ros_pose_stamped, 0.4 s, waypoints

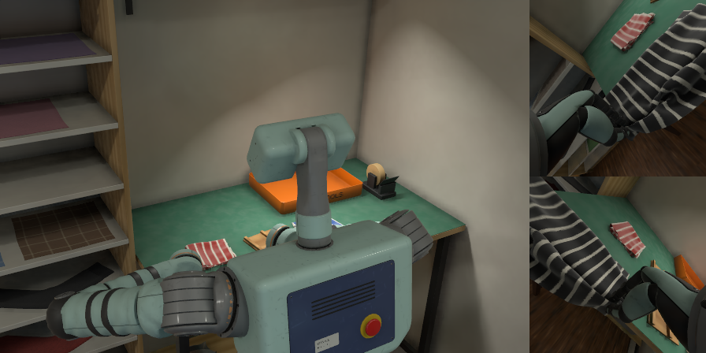R 459 -120 22, -10 0 -99, 99 -1 -10, 0, tips 11 28 104, 17 37 104, 4 38 104. L 459 118 21, -11 0 -99, -99 1 11, 0, tips 12 -28 104, 17 -39 104, 3 -43 103. Base. Camera -703 543 1013, 78 -44 -44, -48 -88 2
right_pose: {position: {x: 0.4593, y: -0.1201, z: 0.0216}, orientation: {x: -0.709, y: -0.704, z: 0.036, w: 0.035}}
right_gripper: {position: 0.0000}
right_thumb: {thumb_x: 0.0108, thumb_y: 0.0278, thumb_z: 0.1039}
right_index: {index_x: 0.0166, index_y: 0.0373, index_z: 0.1038}
right_middle: {middle_x: 0.0036, middle_y: 0.0383, middle_z: 0.1041}
left_pose: {position: {x: 0.4588, y: 0.1183, z: 0.0207}, orientation: {x: 0.703, y: -0.709, z: -0.039, w: 0.038}}
left_gripper: {position: 0.0004}
left_thumb: {thumb_x: 0.0118, thumb_y: -0.0277, thumb_z: 0.1039}
left_index: {index_x: 0.0170, index_y: -0.0387, index_z: 0.1043}
left_middle: {middle_x: 0.0035, middle_y: -0.0427, middle_z: 0.1029}
base: {forward: 0.0000, left: 0.0000, turn_left: 0.000}

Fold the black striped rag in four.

right_pose: {position: {x: 0.4682, y: -0.1200, z: 0.0179}, orientation: {x: -0.709, y: -0.704, z: 0.036, w: 0.035}}
right_thumb: {thumb_x: 0.0145, thumb_y: 0.0438, thumb_z: 0.0983}
right_index: {index_x: 0.0163, index_y: 0.0283, index_z: 0.0996}
right_middle: {middle_x: 0.0039, middle_y: 0.0359, middle_z: 0.1024}
left_pose: {position: {x: 0.4688, y: 0.1180, z: 0.0174}, orientation: {x: 0.703, y: -0.709, z: -0.038, w: 0.039}}
left_gripper: {position: 0.0000}
left_thumb: {thumb_x: 0.0142, thumb_y: -0.0422, thumb_z: 0.0990}
left_index: {index_x: 0.0159, index_y: -0.0282, index_z: 0.0993}
left_middle: {middle_x: 0.0035, middle_y: -0.0428, middle_z: 0.1024}
base: {forward: -0.0001, left: 0.0001, turn_left: 0.000}
